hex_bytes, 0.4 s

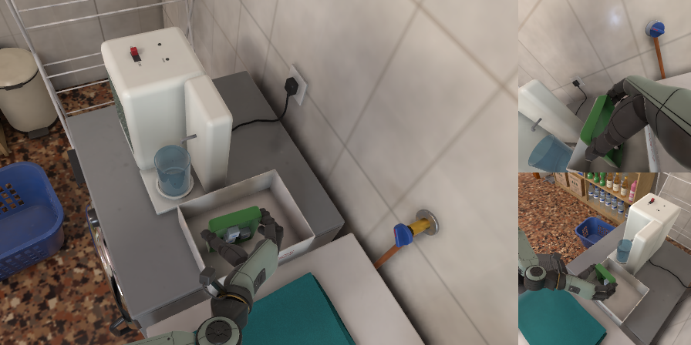R 51 755 345, -36 44 82, 92 1 39, 107, tips 19 -9 149, 27 117 150, 5 117 150, -16 112 145. Camera 917, 11 84 53, 99 -13 0

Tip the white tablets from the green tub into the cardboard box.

7967D9796775A4081232A800800800800800800800800800800800800
